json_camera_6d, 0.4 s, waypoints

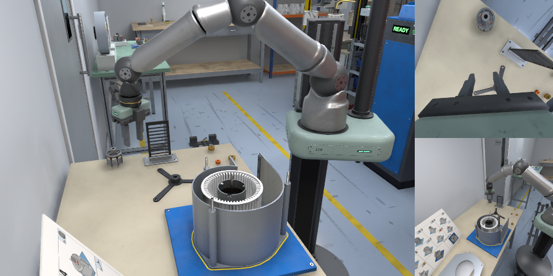R -232 4 1057, -4 88 47, 62 -35 71, 42. Base. Camera 586, -2 -91 -42
{"arm": {"position": [-0.232, 0.004, 1.057], "rotation": [-0.786, -0.314, 0.533, 0.618, -0.349, 0.705], "gripper": 0.042}, "base": [0.000, 0.000, 0.000]}

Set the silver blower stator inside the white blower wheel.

{"arm": {"position": [-0.331, 0.010, 1.172], "rotation": [-0.761, -0.350, 0.547, 0.646, -0.332, 0.687], "gripper": 0.042}, "base": [0.000, 0.000, 0.000]}
